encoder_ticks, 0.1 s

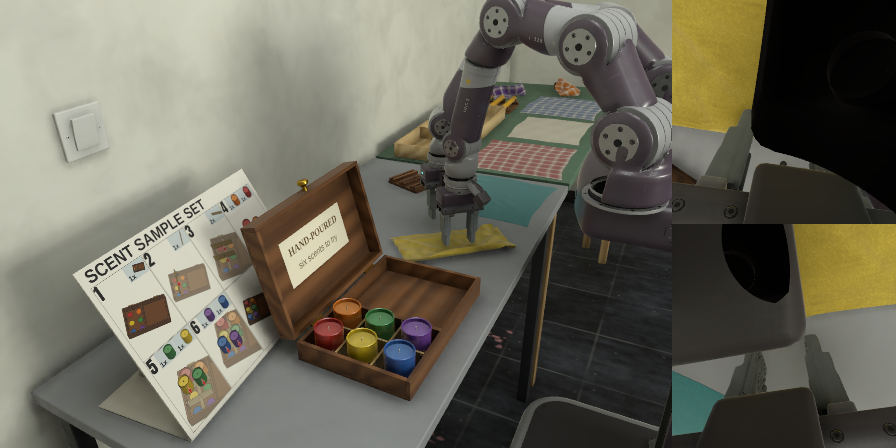R joints -22 46 22 84 2 29 -109, 462 -24 50, -1 1 -100, 77 64 0, 37. L joints -21 33 35 98 2 14 -31, 386 64 39, 0 -1 -100, -77 -64 1, 49. Torso joints 733. Base. Camera 16 1147 650, 48 -75 -45, -85 -52 -6
1798,2566,2299,3000,2066,2377,804,37,1813,2422,2449,3158,2072,2211,1691,49,733,0,0,2048

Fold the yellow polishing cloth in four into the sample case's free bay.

1798,2566,2300,3000,2066,2377,804,37,1811,2443,2454,3143,2075,2197,1690,50,733,0,0,2048
